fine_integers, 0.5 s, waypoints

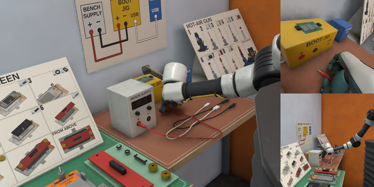R 426 -603 6, 34 -3 -94, -10 -99 0, 12, tips 18 28 106, 18 66 108, 7 44 74, -10 40 66, -21 39 59. Base. Camera 186 374 514, 29 -87 -40, -96 -28 -9
42569,-60277,614,30750,-1623,5364,1245,1768,2751,10646,1762,6622,10784,657,4369,7406,-994,4041,6598,-2102,3861,5937,0,0,0

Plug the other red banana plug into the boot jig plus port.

42491,-60213,-628,30738,-1620,5371,1214,1770,2745,10647,1762,6606,10777,657,4372,7418,-1000,4042,6537,-2070,3863,5934,8,0,5
